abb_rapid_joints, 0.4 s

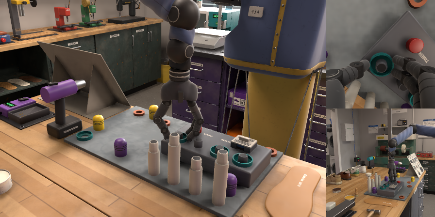R joints 104 22 -114 105 -68 7 41, 725 -32 964, 0 1 -100, -65 76 0, 48, tips 0 -35 176, 15 35 178, -15 35 178. Torso joints 756. Base. Camera 1459 473 1428, -73 -56 -39, -61 79 0
MoveAbsJ [104.0,21.9,-114.3,105.0,-68.1,7.2,41.4], vmax, fine, tool0;
g_MoveTo 47.6;
Set_thumb [0.0,-35.2,176.5];
Set_index [15.2,34.8,177.8];
Set_middle [-15.2,35.1,178.1];
Set_torso [755.6];
Set_base [0.0,0.0,0.0];

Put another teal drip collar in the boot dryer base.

g_MoveTo 59.7;
Set_thumb [0.0,-41.7,176.7];
Set_index [15.2,40.2,177.9];
Set_middle [-15.2,41.6,178.1];
